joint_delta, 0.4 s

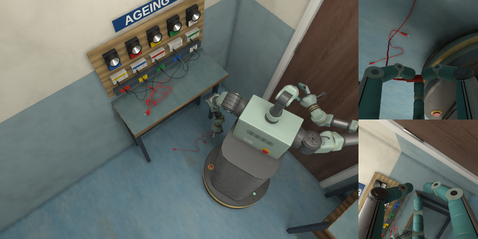R joints 90 54 -124 138 -40 -50 -44, 452 -58 977, 61 79 0, 0 0 -100, 22, tips 0 -19 146, 16 9 146, -16 9 146. L joints 25 30 -114 52 -129 25 -1, 179 316 301, -12 0 -99, 61 -79 -8, 13, tips 0 15 131, 13 -7 132, -13 -6 131. Torso joints 286. Base. Camera -677 39 2298, 36 28 -89, 55 -83 -3

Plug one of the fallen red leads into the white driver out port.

R500500501500501500499501t500500500i500500500m500500500 L500501502501501502497487t500499500i499500500m504503497 T542 B500500500
